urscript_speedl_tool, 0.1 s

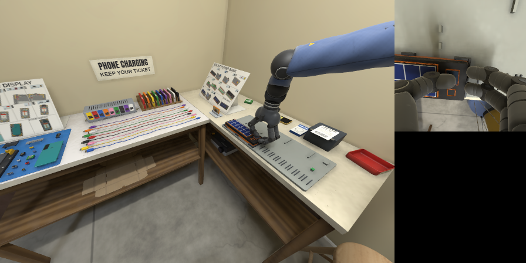R 315 439 525, 0 100 1, 51 1 -86, 15, tips 0 -19 155, 15 19 160, -15 19 160. Camera 476, 0 60 80, 100 0 0

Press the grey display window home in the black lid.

speedl(in_tool([0.003, -0.004, -0.002, 0.00, 0.00, 0.00]), a=5)
rq_move(225)
set_thumb([0.000, 0.010, 0.002])
set_index([0.000, 0.000, 0.000])
set_middle([0.000, -0.020, -0.005])
